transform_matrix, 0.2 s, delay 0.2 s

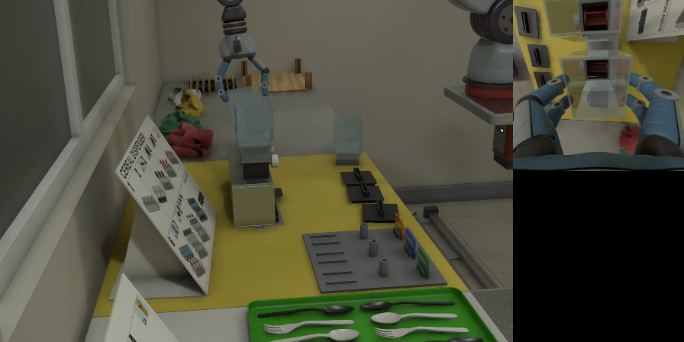R 904 63 287, -9 9 -99, 100 0 -9, 81, tips 18 -50 146, 18 47 147, -18 47 147, -18 -50 147. Base. Camera 976 1718 649, -5 -94 -33, -100 7 -4
matrix: 0.013 0.996 -0.091 0.904 0.996 -0.004 0.094 0.063 0.094 -0.092 -0.991 0.287; gripper: 0.081; thumb: 0.018 -0.050 0.146; index: 0.018 0.047 0.147; middle: -0.018 0.047 0.147; ring: -0.018 -0.050 0.147
base: 0.000 0.000 0.000

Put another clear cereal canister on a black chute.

matrix: 0.009 0.999 -0.033 0.893 0.999 -0.008 0.042 0.072 0.042 -0.033 -0.999 0.284; gripper: 0.066; thumb: 0.018 -0.038 0.146; index: 0.018 0.029 0.145; middle: -0.018 0.030 0.146; ring: -0.018 -0.031 0.146
